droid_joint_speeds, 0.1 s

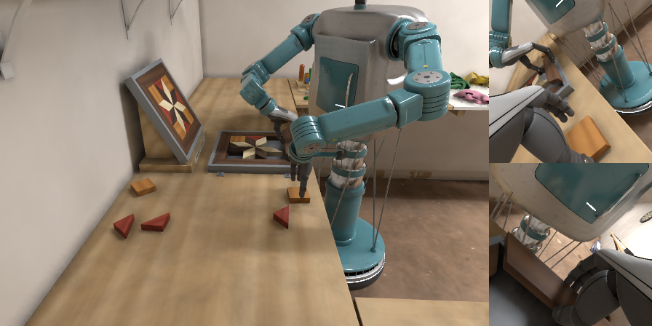R joints 62 11 -71 82 100 -91 -84, 339 20 58, -13 7 -99, -86 49 15, 34, tips 15 23 124, 21 71 125, 4 72 125. L joints 77 48 -87 71 119 -78 -101, 473 273 45, 0 0 -100, 44 90 0, 69, tips 15 -5 125, 22 -88 126, 4 -88 125. Torso joints 298. Base. Camera 959 889 519, -40 -79 -47, -89 45 0

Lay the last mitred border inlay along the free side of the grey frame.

[-0.09, 0.06, 0.09, -0.11, 0.10, 0.01, -0.16, 0.80, 0.000, 0.000, 0.000, 0.000, 0.000, 0.000, 0.000, 0.000, 0.000, 0.00, 0.00, 0.00, 0.00, 0.00, 0.00, 0.00, 0.28, 0.000, 0.000, 0.000, 0.000, 0.000, 0.000, 0.000, 0.000, 0.000, 0.000, 0.000, 0.000, 0.00]
